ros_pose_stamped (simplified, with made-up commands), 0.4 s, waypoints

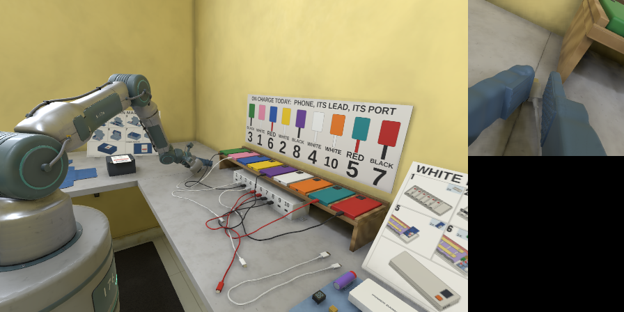R 480 679 34, 86 38 -34, 43 -90 10, 14. Base. Camera 351 -493 426, 21 94 -28, 98 -21 4
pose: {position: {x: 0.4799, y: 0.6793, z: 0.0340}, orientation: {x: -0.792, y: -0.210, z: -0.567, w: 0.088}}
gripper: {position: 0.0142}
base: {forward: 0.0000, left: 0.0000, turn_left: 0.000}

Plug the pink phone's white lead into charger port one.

pose: {position: {x: 0.4319, y: 0.6422, z: 0.0638}, orientation: {x: -0.797, y: -0.189, z: -0.568, w: 0.073}}
gripper: {position: 0.0072}
base: {forward: -0.0001, left: 0.0000, turn_left: 0.000}
